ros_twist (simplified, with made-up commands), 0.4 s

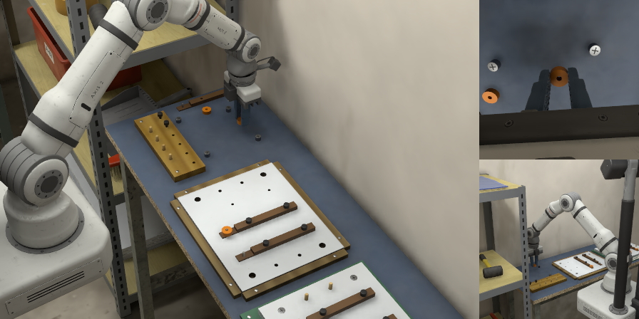R 643 119 47, 0 0 -100, -8 -100 0, 21. Base. Camera -238 -1203 1344, 41 62 -67, 84 -55 0

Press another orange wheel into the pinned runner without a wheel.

twist: {linear: {x: -0.128, y: -0.199, z: 0.039}, angular: {x: 0.00, y: 0.00, z: 0.00}}
gripper: {position: 0.000}
cmd_vel: {linear: {x: 0.000, y: 0.000}, angular: {z: 0.000}}
